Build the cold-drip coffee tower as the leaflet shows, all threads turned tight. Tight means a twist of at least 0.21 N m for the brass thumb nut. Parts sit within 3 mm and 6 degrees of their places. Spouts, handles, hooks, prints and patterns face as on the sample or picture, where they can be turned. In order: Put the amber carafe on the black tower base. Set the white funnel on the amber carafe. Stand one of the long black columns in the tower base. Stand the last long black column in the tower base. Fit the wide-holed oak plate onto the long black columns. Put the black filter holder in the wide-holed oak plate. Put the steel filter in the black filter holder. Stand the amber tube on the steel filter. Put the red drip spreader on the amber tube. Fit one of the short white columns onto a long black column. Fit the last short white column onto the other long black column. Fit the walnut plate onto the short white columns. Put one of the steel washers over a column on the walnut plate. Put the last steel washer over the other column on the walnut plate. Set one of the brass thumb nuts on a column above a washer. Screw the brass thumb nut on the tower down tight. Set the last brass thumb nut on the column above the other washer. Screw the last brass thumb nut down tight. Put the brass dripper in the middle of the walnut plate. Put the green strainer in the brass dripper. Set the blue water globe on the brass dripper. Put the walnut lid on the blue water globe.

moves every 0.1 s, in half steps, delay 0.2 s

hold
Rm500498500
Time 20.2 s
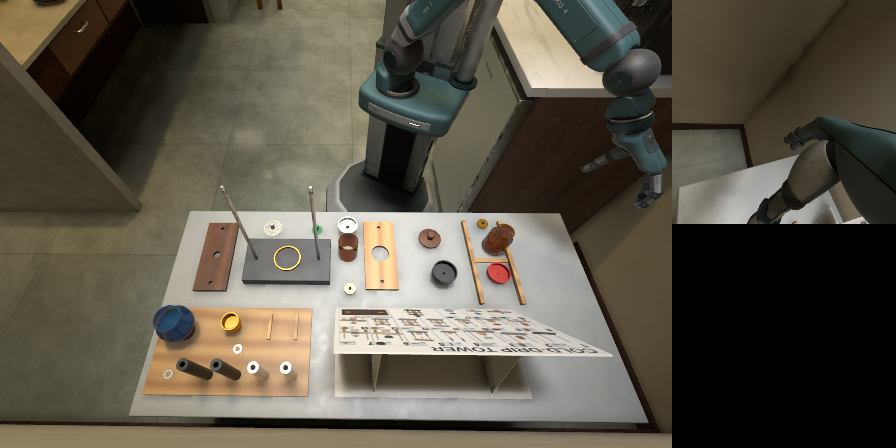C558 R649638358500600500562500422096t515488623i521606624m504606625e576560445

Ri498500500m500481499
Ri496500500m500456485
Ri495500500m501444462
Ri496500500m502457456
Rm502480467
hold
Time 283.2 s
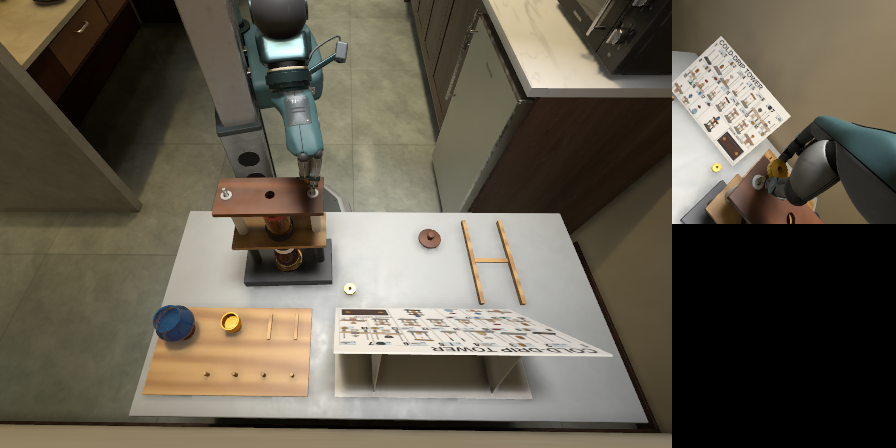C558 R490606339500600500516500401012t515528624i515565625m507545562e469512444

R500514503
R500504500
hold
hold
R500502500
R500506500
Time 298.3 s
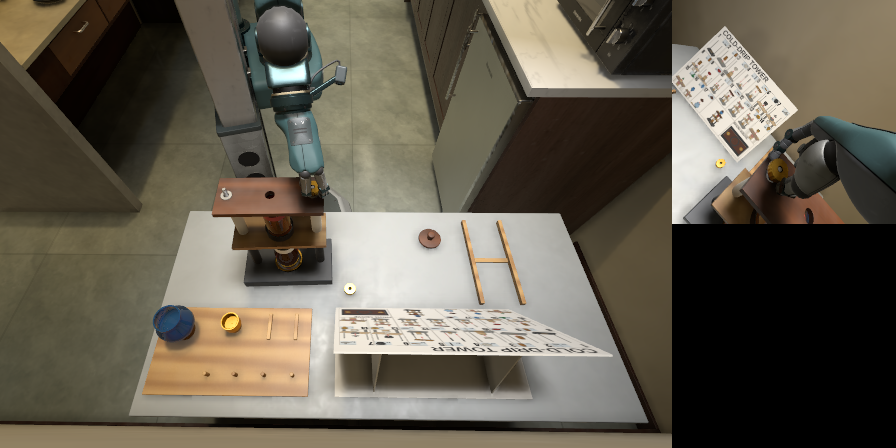C558 R490615340500600500516500401004t501533624i530560625m507545569e470513440

Rt509504499i495495498
Rt510504499i493496498
Rt511505499i492495498
Rt512506498i492495498
Rt512507498i493493498
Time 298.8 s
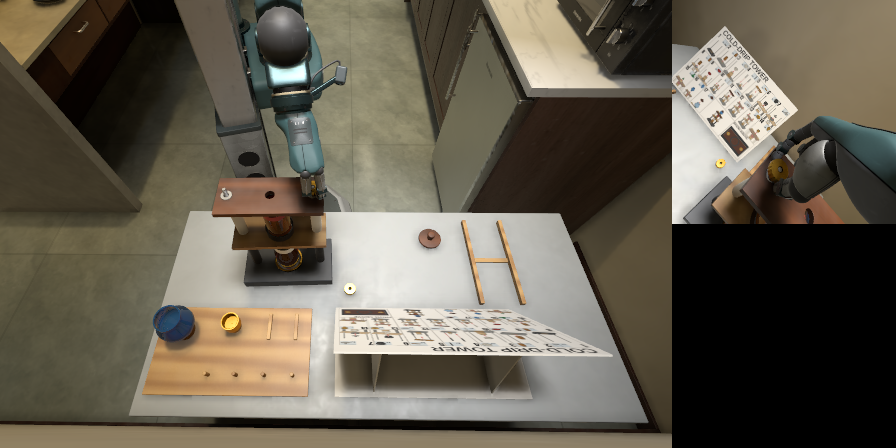C558 R490615340500600500516500401009t505530624i525563625m507545569e470513440

Rt511508498
Rt507501500i497500500
Rt504499499i498502499
Rt502496499i499504499
Rt499497499i501503499
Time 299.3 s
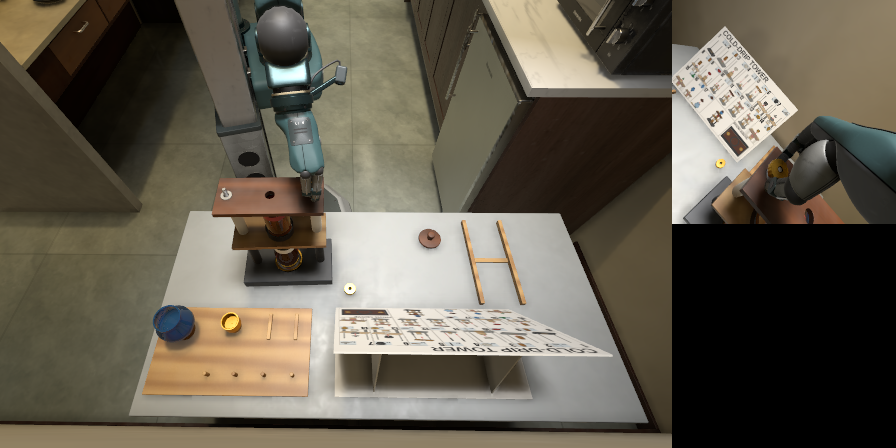C558 R490615340500600500516500401014t516526624i516566626m507545569e470513440

Rt492499500i507501500
Rt485503500i513497500
Rt483507500i516493500
Rt488508500i511492500
Rt497509500i503492500
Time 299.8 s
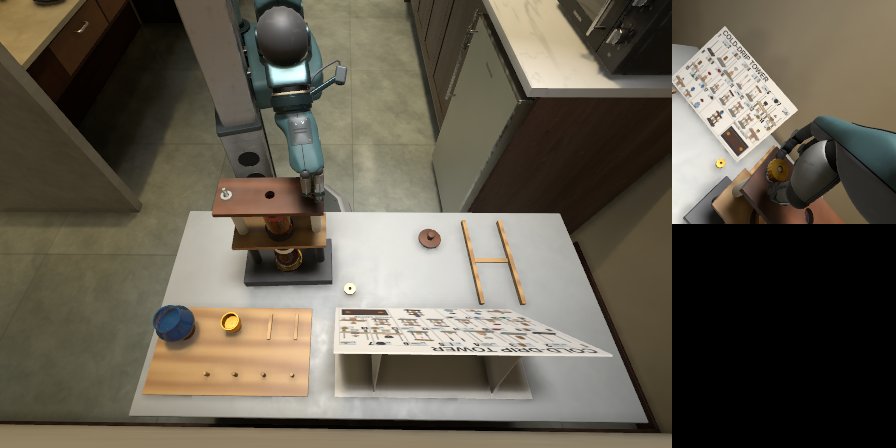C558 R490615340500600500516500401016t507525624i524568625m507545569e470513440

Rt504510500i496491499
Rt507509499i494491498
Rt507506500i495494498
Rt507505499
Rt509504499i495495498
Rt510504499i494496498
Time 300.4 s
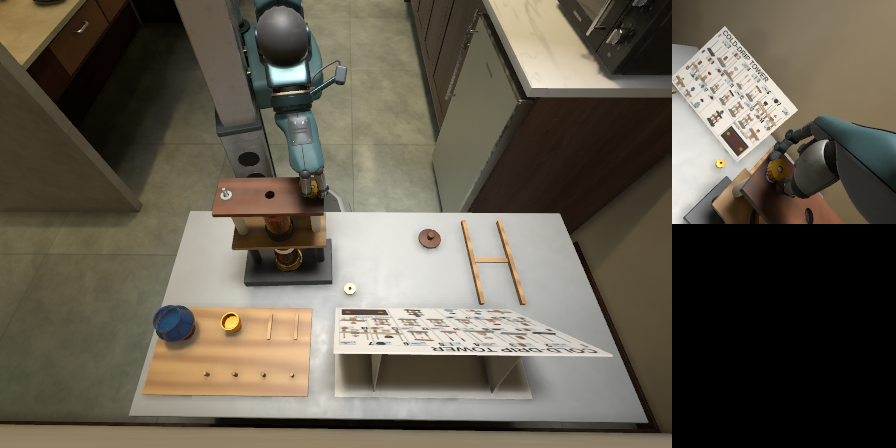C558 R490615340500600500516500401004t501533624i529560625m507545569e470513440

Rt511504499i492496498
Rt512505498i492495497
Rt512506498i492494498
Rt511508498
Rt509509498i497492498
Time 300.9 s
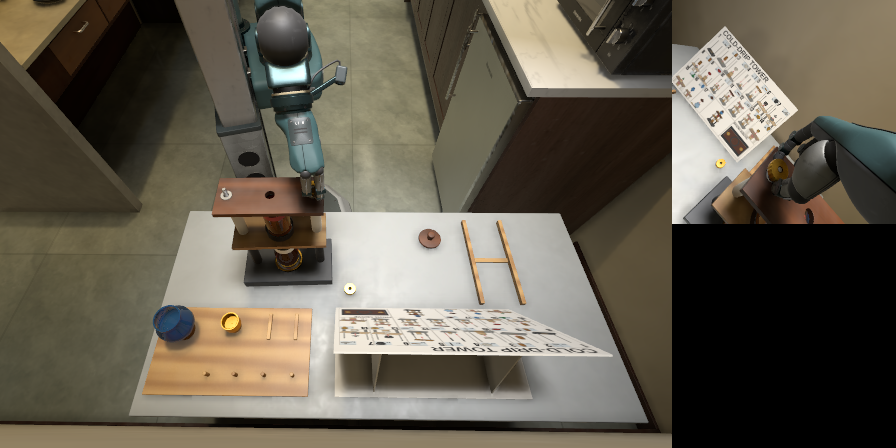C558 R490615340500600500516500401011t507528624i522565625m507545569e470513440

Rt505500500i498500500
Rt503497500i498503500
Rt501496499i499504499
Rt495498499i504503499
Rt488501500i511499500
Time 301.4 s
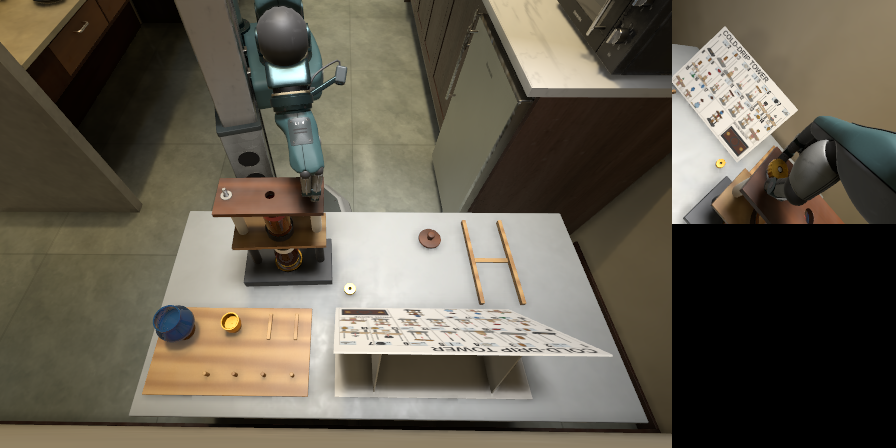C558 R490615340500600500516500401015t516526624i515567625m507545569e470513440

Rt483506500i516495500
Rt485508500i514492500
Rt493509499i506492499
Rt502509500i499491499
Rt507509499i495491498
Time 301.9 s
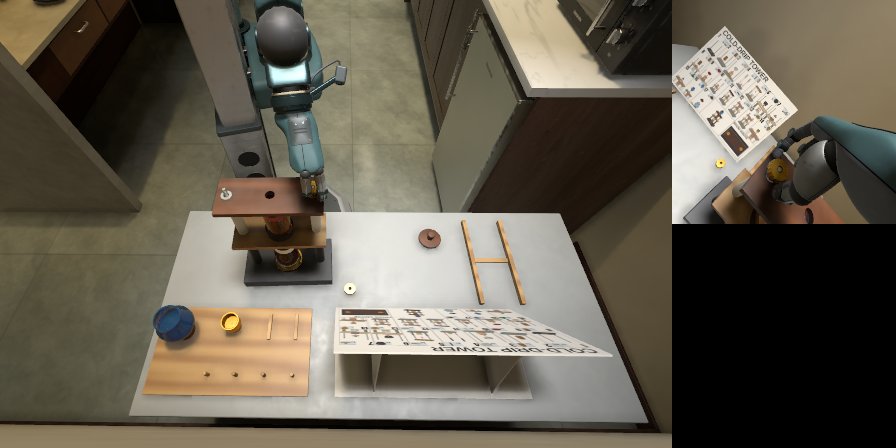C558 R490615340500600500516500401012t501528624i530565625m507545569e470513440

Rt508506500i495493499
hold
Rt508504499i495495498
Rt509504499i494495498
Rt511504499i493496498
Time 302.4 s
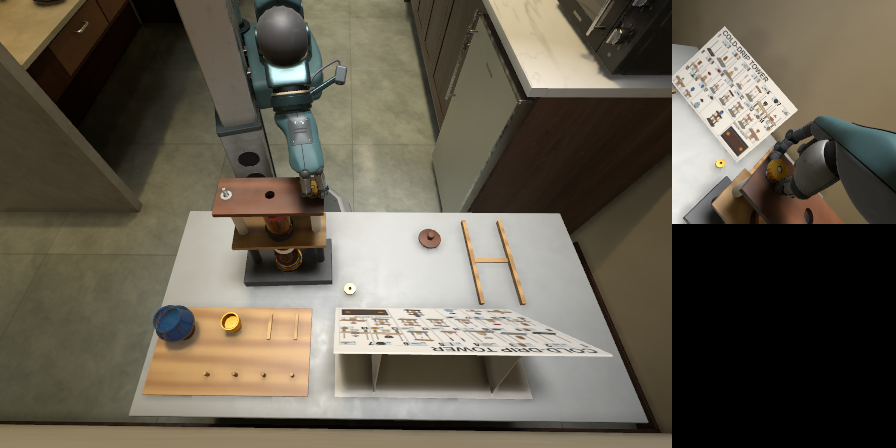C558 R490615340500600500516500401004t501533624i529560625m507545569e470513440

Rt512505499i492496498
Rt513506498i492495497
Rt512507498i493493498
Rt510508498
Rt506501500i497500500
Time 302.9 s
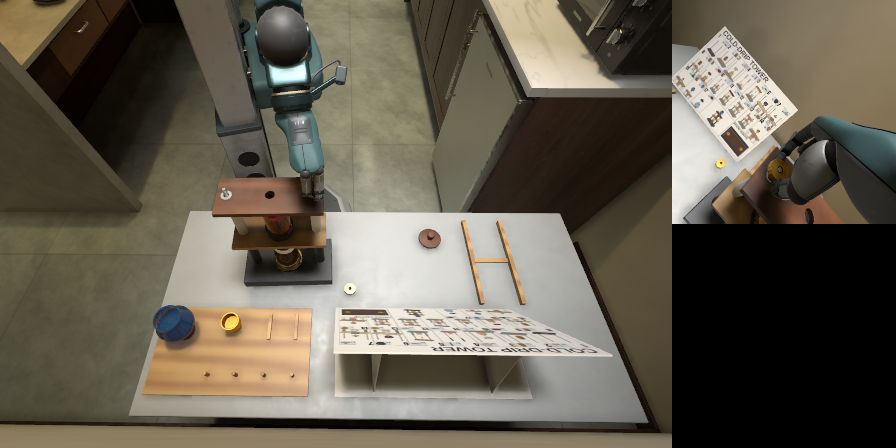C558 R490615340500600500516500401012t510527624i519565625m507545569e470513440

Rt504498499i499502499
Rt502496499i499504499
Rt498497499i502503499
Rt490499500i508501500
Rt484504500i514496500
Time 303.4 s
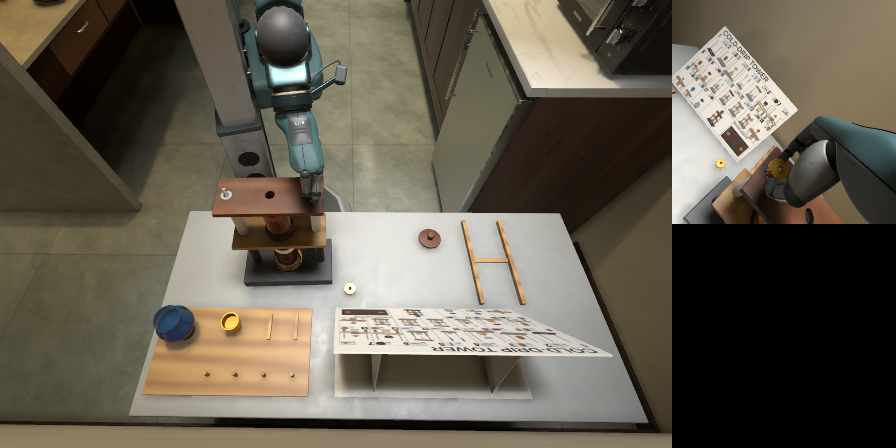C558 R490615340500600500516500401017t517524623i515569625m507545569e470513440

Rt483508500i515493500
Rt490509500i509492500
Rt499509500i502491499
Rt505509500i496491499
Rt507509499i494491498
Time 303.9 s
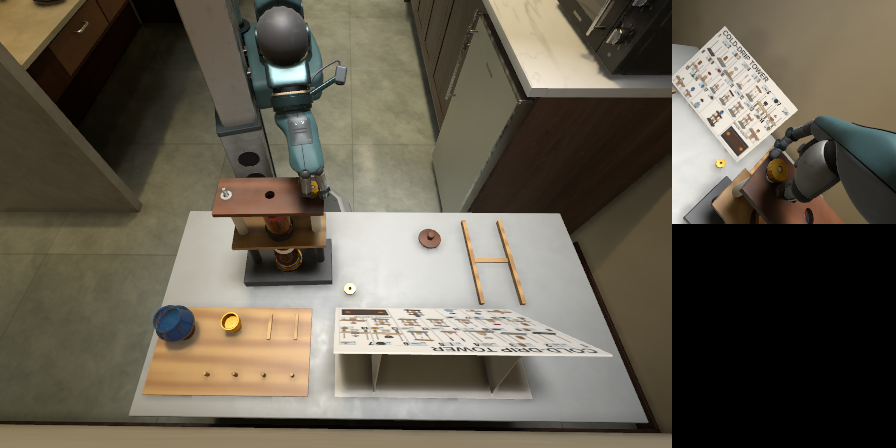C558 R490615340500600500516500401008t499531624i532563625m507545569e470513440

Rt507505500i495494499
Rt508505499i495495498
Rt509504499i495495498
Rt510504499i493496498
Rt511504499i492496498
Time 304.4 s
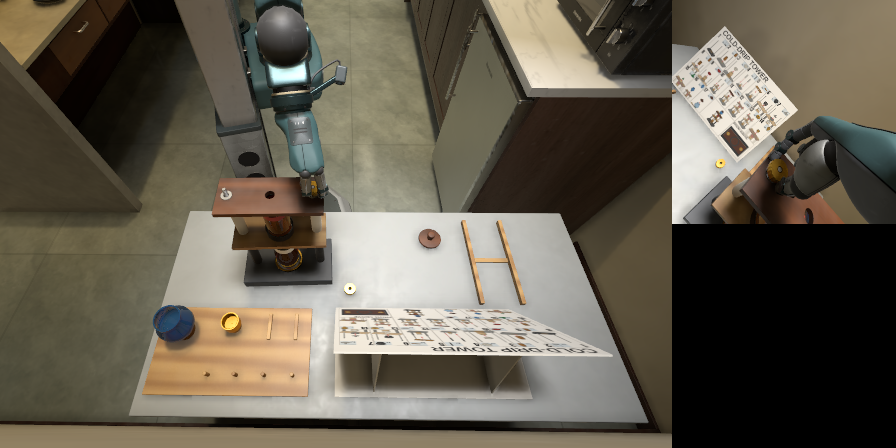C558 R490615340500600500516500401005t502532624i528561625m507545569e470513440

Rt512505498i492495497
Rt512507498i493494498
Rt511508498
Rt509509498
Rt505499500i498501500
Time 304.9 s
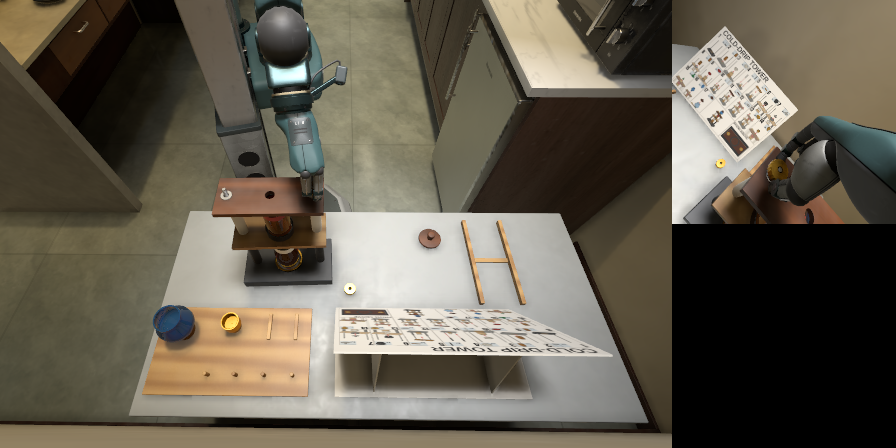C558 R490615340500600500516500401013t511527624i517566625m507545569e470513440

Rt503496499i499504499
Rt500496499
Rt493498500i505502500
Rt486502500i512498500
Rt483507500i516494500
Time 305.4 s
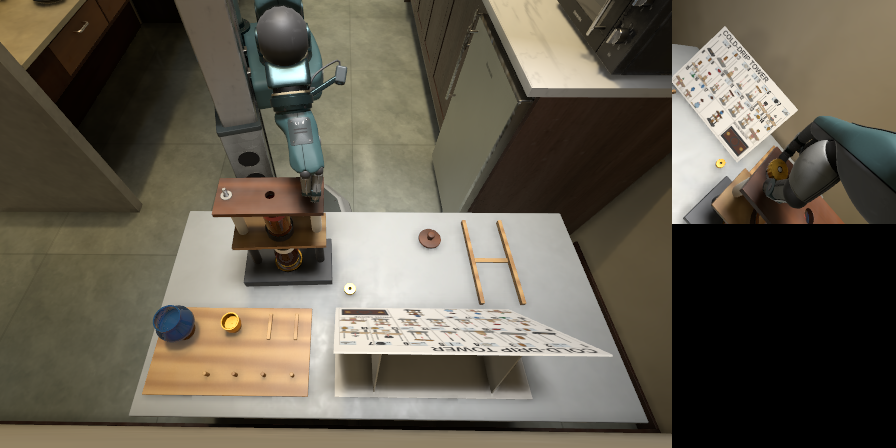C558 R490615340500600500516500401018t517524623i515569625m507545569e470513440

Rt487509500i512492500
Rt495509500i505492500
Rt503509500i498491499
Rt507509499i495490498
Rt508506500i495493498
